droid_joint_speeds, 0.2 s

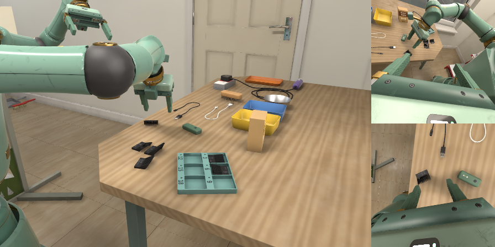R joints 105 29 -93 94 -114 71 -10, 599 -34 77, 24 39 -89, 85 -53 -1, 66. L joints 69 59 -20 124 -89 90 -34, 445 166 289, 13 -85 -51, -95 -26 20, 110. Torso joints 187. Camera 338 -851 383, 37 84 -39, 92 -40 1

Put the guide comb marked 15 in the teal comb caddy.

[-0.09, -0.31, -0.03, -0.23, 0.18, -0.04, -0.54, 0.40, 0.00, 0.00, 0.00, 0.00, 0.00, 0.00, 0.00, 0.00, 0.000]
